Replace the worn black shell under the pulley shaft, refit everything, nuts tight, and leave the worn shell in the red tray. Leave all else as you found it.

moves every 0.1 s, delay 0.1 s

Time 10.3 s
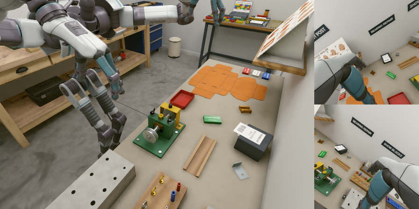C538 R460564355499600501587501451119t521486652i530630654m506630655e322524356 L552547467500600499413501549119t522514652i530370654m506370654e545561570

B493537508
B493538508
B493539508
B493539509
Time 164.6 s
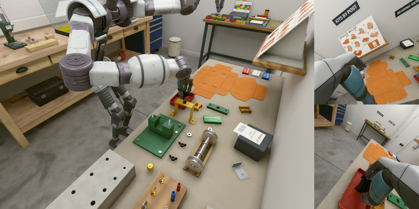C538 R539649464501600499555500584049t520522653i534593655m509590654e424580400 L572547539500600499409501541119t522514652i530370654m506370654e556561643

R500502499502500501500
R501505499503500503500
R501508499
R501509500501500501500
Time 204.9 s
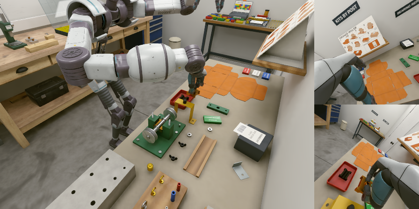C538 R549627439502600498559500581003t524540633i528570635m509556579e425573399 L573547539500600499409501541119t522514652i530370654m506370654e556561643

R461493463499498499500e460494493
R457498459e458497495
R456497458499499499500e457498497
R456499458499498499500e458496498
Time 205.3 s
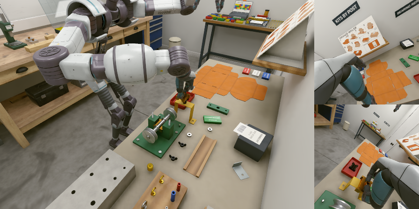C538 R533623423504600497557500582003t524540633i528570635m509556579e408571396 L573547539500600499409501541119t522514652i530370654m506370654e556561643

R457500460e462495499
R462499463499499500500e465496501
R467499468499499499500e470496502
R473505475e477498502
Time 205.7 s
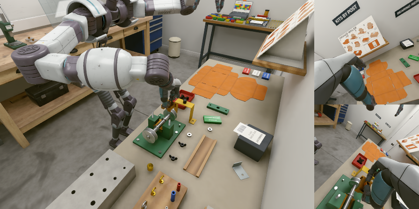C538 R514623404506600496555500583003t524540633i528570635m509556579e391569396 L572547539500600499409501541119t522514652i530370654m506370654e556561643

R480513481499499500500e486499501
R488520489
R495522495
R499519498
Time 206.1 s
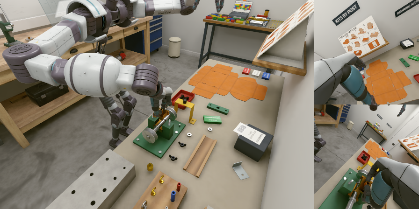C538 R506629397507600496554500584003t524540633i528570635m509556579e383569396 L572547539500600499409501541119t522514652i530370654m506370654e556561643

R500512499
R500505501
hold
hold
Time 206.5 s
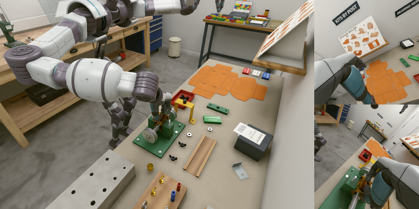C538 R506634396507600495554500584003t524540633i528570635m509556579e383571396 L573547539500600499409501541119t522514652i530370654m506370654e556561643

hold
R500499500
Rt502509496i501490494
R500499499501499499500
R499500499503497496500
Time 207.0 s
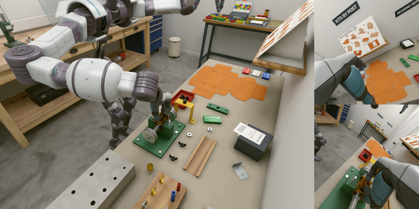C538 R506634397507600495554500584003t524540633i528570635m509556579e383571396 L573547539500600499409501541119t522514652i530370654m506370654e556561643

R499500499504497495500
R499501499
hold
hold
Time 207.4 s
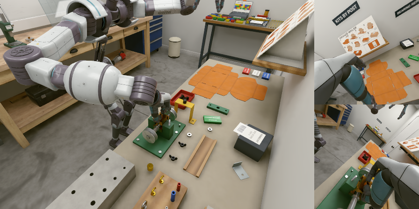C538 R506635396512599500552494585003t525540633i527570635m509556579e382571396 L572547539500600499409501541119t522514652i530370654m506370654e556561643

R500501501
R500503501
R499503500
R498501500
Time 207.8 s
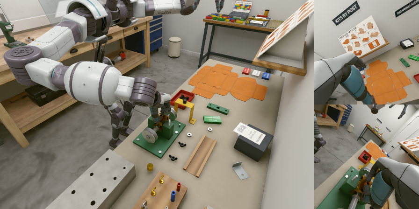C538 R506636396512599500552494585003t525540633i527570635m509556579e382572396 L573547539500600499409501541119t522514652i530370654m506370654e556561643

R498501501500499501500
R499501501501499502500
R500502500502500503500
R501504499502501503500
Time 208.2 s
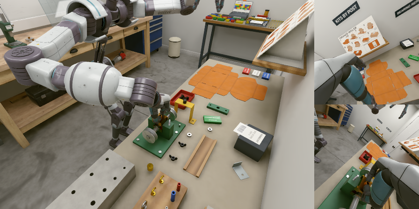C538 R506636397511599500551494586003t525540633i527570635m509556579e383572396 L572547539500600499409501541119t522514652i530370654m506370654e556561643

R502505499502500503500
R502505499502500503500
R502506499502500502500
hold
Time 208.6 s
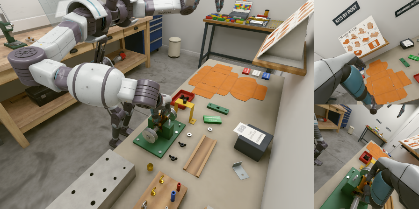C538 R506637397507600503552494585003t525539632i527570634m509556579e386572396 L572547540500600499409501541119t522514652i530370654m506370654e556561643

hold
hold
R500504499
R500502499
R500500499
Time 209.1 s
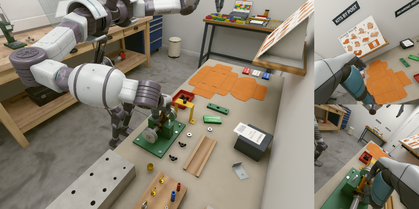C538 R506637396506600504552494585003t525539632i527570634m509556579e386573396 L572547540500600499409501541119t522514652i530370654m506370654e556561643

R500498499
R500496500
R500494500
hold
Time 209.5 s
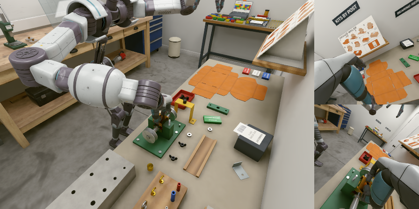C538 R506636396505600504552494585003t525539633i527570634m509556579e386573396 L573547539500600499409501541119t522514652i530370654m506370654e556561643

hold
hold
hold
R500498501498498499500
R500497502496496498500
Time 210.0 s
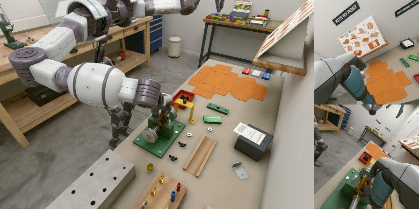C538 R506635396506600504552494585003t525539633i527570634m509556579e386572396 L573547539500600499409501541119t522514652i530370654m506370654e556561643

R500497502496495497500
R500498502496496497500
hold
R500499500499499499500
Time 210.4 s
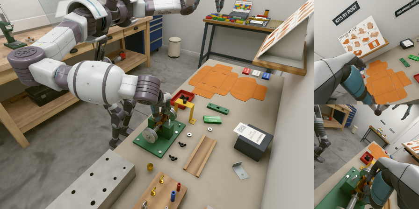C538 R506635397509600499546496589003t525539633i527570634m509556579e385572396 L572547539500600499409501541119t522514652i530370654m506370654e556561643

hold
hold
R499500501501500499500
R498501501
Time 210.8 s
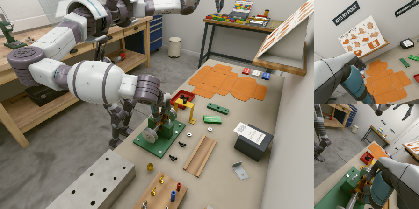C538 R507635397511599498546497589003t525539633i527570634m509556579e385572396 L573547539500600499409501541119t522514652i530370654m506370654e556561643

R499501501501499499500t500509496
R500501500
R500502500
R500503501
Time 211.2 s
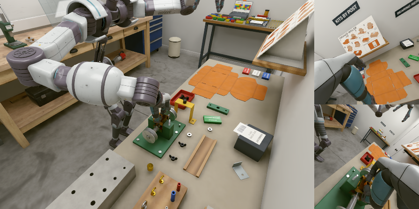C538 R506636397512599500545495589003t524539633i527570634m509556579e384572396 L572547539500600499409501541119t522514652i530370654m506370654e556561643

R499502501
R498501501
R498501501500500501500
R499501501501500502500
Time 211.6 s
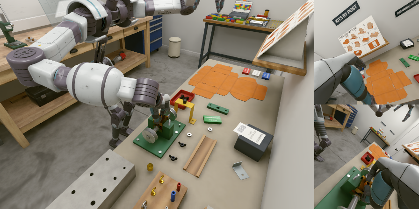C538 R506637397512599500545495589003t524539633i527570634m509556579e384573396 L573547539500600499409501541119t522514652i530370654m506370654e556561643

R501502500502500503500
R502502499502500504500
R502502499502500503500
R501501499502500503500e508497499
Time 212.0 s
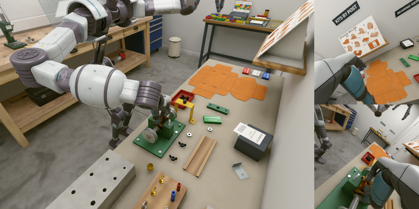C538 R506638397507600502545495589003t524539633i527570634m509556579e387573396 L573547539500600499409501541119t522514652i530370654m506370654e556561643

Re506497499
R501499500
hold
hold
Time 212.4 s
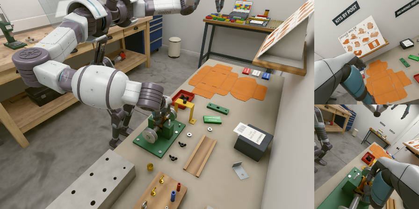C538 R506639397505600504545494589003t524539633i527569634m509556579e389573396 L572547539500600499409501541119t522514652i530370654m506370654e556561643

R500503500
R500507500
R500508500
R500506500t501507498i502492496
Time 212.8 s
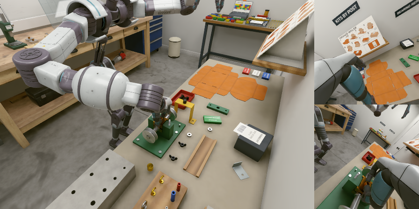C538 R506641397505600504545494589003t524539633i527569634m509556579e389573396 L572547539500600499409501541119t522514652i530370654m506370654e556561643

Rt500502500i500497499
R499501501t500499500i500501500
hold
R500502500t500499500
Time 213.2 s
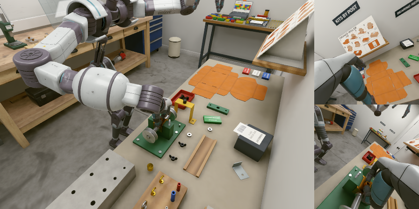C538 R506641397505600504545494589005t524538633i527570635m509556579e389574396 L572547539500600499409501541119t522514652i530370654m506370654e556561643

Rt500499500i500501500
Rt500496500i499503500
Rt500492502i498510500m500499504
Rt500492502i498513500m500498509
Rt500493501i498512500m500498509
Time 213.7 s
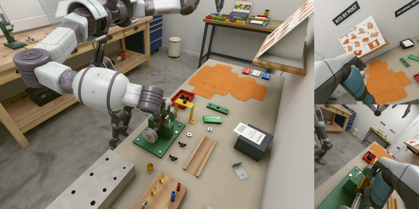C538 R506642397505600504545494589009t524535632i527574634m509556579e389574396 L572547539500600499409501541119t522514652i530370654m506370654e556561643

Ri499504500m500499509
Ri500499501m500500506
hold
hold
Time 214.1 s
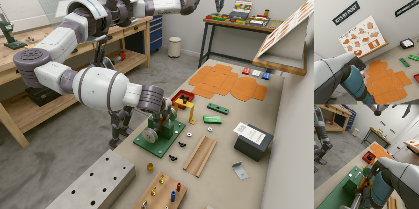C538 R506641397505600503545495589018t524530632i526583635m509554591e389574396 L572547539500600499409501541119t522514652i530370654m506370654e556561643

Rt500500501i500499500m500500501
R500500499t500503501
R500493499t500504501
R500484500t500504500
R500474500t501503499i501495499m500500499
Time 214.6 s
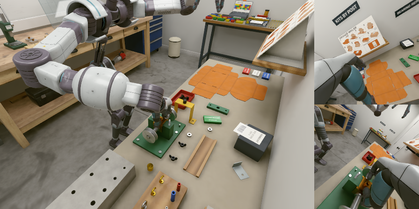C538 R506640397505600504545494589015t524532633i526582635m509554593e389574396 L572547539500600499409501541119t522514652i530370654m506370654e556561643

R500469500t501506497i502492497m500500496
R499473500t500501500i500501500m500500501
R500480500i499504501m500500502
R500491500
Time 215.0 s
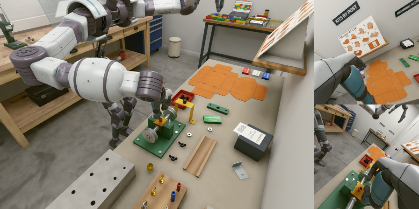C538 R506628397505600503545495589009t525537632i527579634m509554591e388571396 L572547539500600499409501541119t522514652i530370654m506370654e556561643

R501497500
hold
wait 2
Rt500496505i500505507m500500505
Rt501488515i500520517m499504524
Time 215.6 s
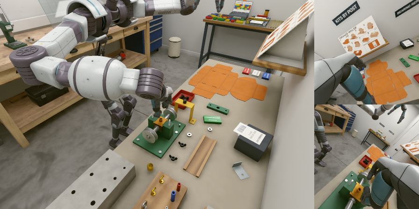C538 R506626397505600504545494589012t524535633i526582635m509554593e388571396 L572547539500600499409501541119t522514652i530370654m506370654e556561643

Rt502470520i504536519m498529550
Rt499462515i504536511m500566554
Rt499465505i506524502m501564536
Rt496479499i505509500m503544512
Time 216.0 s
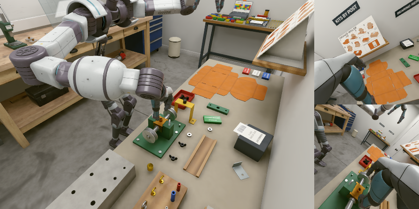C538 R506626397505600504545494589069t525508653i528617655m506579643e388571396 L572547539500600499409501541119t522514652i530370654m506370654e556561643

Ri504504500m502521500
Rt498496499i502504499m501511500
Ri501503499
Rt500501500i501499500m500497500
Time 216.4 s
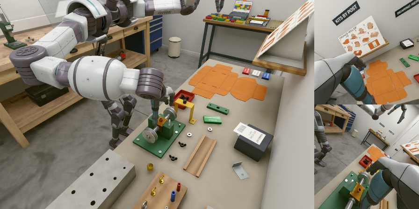C538 R506626397505600504545494589118t522487652i533627654m509625655e388571396 L572547539500600499409501541119t522514652i530370654m506370654e556561643

R503495502t500506502i501496500m500491500
R508490505500501500500t500509502i500493500m500489500
R518491510t500511501i500494499m500489500e514496499
R528496516500501500500t500511500i500496498m500489500
